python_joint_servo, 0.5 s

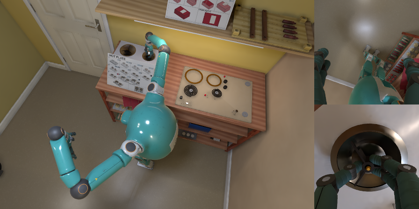R joints 64 107 -92 59 -51 69 -17, 274 -748 938, 3 3 -100, -91 42 -2, 11, tips 0 -15 145, 12 13 145, -12 14 147. L joints 113 91 -70 108 -60 109 -14, 358 320 1198, 0 0 -100, 47 -88 0, 126, tips 0 75 145, 12 -74 147, -12 -74 147. Torso joints 480. Base. Camera -184 439 2313, 13 -45 -89, -94 -33 3
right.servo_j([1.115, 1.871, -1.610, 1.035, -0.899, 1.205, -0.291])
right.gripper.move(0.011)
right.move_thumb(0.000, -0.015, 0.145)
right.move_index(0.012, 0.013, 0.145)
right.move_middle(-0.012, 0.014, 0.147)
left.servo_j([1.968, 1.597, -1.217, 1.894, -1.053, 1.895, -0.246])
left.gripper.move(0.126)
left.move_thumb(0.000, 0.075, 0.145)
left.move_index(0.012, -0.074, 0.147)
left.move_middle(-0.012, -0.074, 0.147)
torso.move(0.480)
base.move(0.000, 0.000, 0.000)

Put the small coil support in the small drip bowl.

right.servo_j([1.110, 1.868, -1.611, 1.036, -0.896, 1.198, -0.291])
right.gripper.move(0.000)
right.move_thumb(0.000, -0.009, 0.144)
right.move_index(0.012, 0.009, 0.144)
right.move_middle(-0.012, 0.008, 0.145)
